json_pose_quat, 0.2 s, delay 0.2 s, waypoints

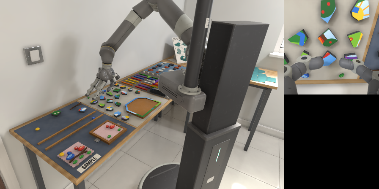R 512 332 870, 6 8 -100, -45 89 4, 31, tips 0 -28 158, 30 125 157, 0 25 161, -30 125 157. Base. Camera -552 644 1414, 78 -43 -45, -46 -88 4
{"arm": {"position": [0.512, 0.332, 0.870], "rotation": [0.038, -0.232, 0.971, 0.032], "gripper": 0.031, "thumb": [0.000, -0.028, 0.158], "index": [0.030, 0.125, 0.157], "middle": [0.000, 0.025, 0.161], "ring": [-0.030, 0.125, 0.157]}, "base": [0.000, 0.000, 0.000]}

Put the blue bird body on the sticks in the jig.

{"arm": {"position": [0.609, 0.311, 0.867], "rotation": [0.052, -0.449, 0.890, 0.055], "gripper": 0.030, "middle": [0.000, 0.026, 0.161]}, "base": [0.000, 0.000, -0.001]}
